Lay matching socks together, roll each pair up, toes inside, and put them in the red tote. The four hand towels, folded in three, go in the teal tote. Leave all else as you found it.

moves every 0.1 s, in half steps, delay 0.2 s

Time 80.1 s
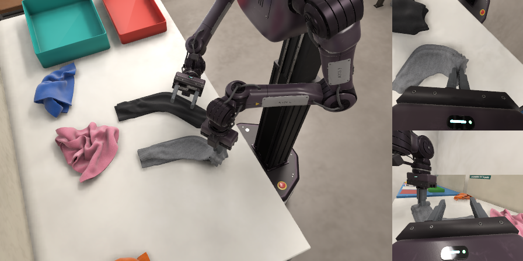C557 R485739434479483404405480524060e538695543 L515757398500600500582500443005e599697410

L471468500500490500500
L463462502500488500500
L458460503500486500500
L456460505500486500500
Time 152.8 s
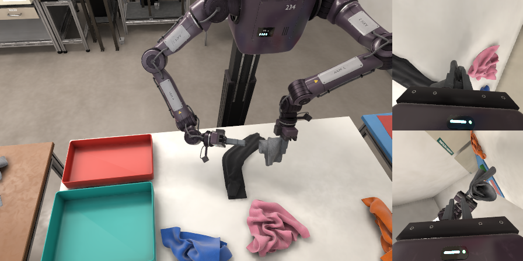C552 R560711399595482475528583549015e468659462 L601727400502591458510458410014e663621431

R481488511561494481500 L488498505
R481490511559494481500 L488500507494498502500
R483488511559494481500 L488500507
R482488509561494479500 L488500507494498500500
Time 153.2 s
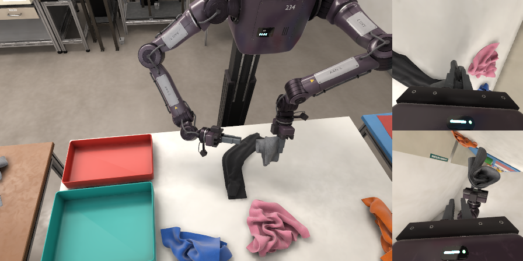C552 R555709401594482471534547582015e465657467 L598727400501589455511455411014e661621430

R480490509561492479500 L488500507494498500500
R481490511559492477500 L488500507494500502500
R481488511559494477500 L488498505494500502500
R481488511559494477500 L490500507494498502500
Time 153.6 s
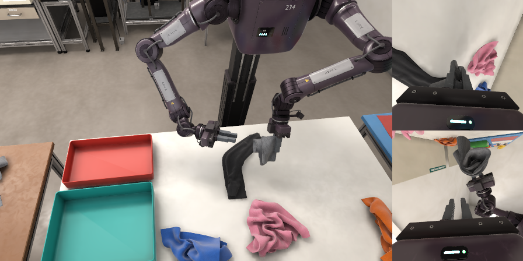C552 R550707402593483468533499594015e462655472 L595727402501588452513452413014e658623429

R483488511559494477500 L490500507494498502500
R483490511559494477500 L488500507494500500500
R481490511559494475500e495490514 L486498507494500500500
R480490509557494475500 L488500507496498502500
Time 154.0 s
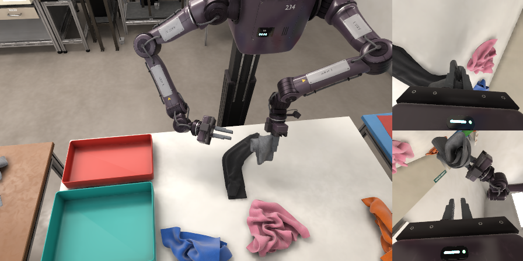C552 R546705404592483464525452584015e460653478 L593728402500586449514449415014e656625429

R480490509557494475500 L488500507494498502500
R481488511559494473500 L488500507
R483488511559494471500 L488498507494500502500
R483488511557494471500 L488498507494500502500
